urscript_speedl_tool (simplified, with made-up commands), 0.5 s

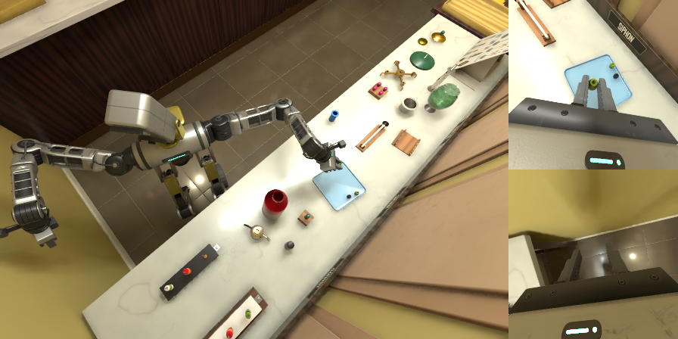R -726 935 95, -30 91 -27, -67 0 74, 45. L 400 927 406, 74 67 -4, -7 1 -100, 17. Base. Camera 1905, 3 92 38, 100 -4 0

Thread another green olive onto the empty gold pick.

right: speedl(in_tool([0.000, 0.000, 0.000, 0.00, 0.00, 0.00]), a=5)
right: rq_move(150)
left: speedl(in_tool([-0.017, 0.138, -0.213, -0.48, -0.04, 0.42]), a=5)
left: rq_move(221)
set_base([0.000, 0.000, 0.000])
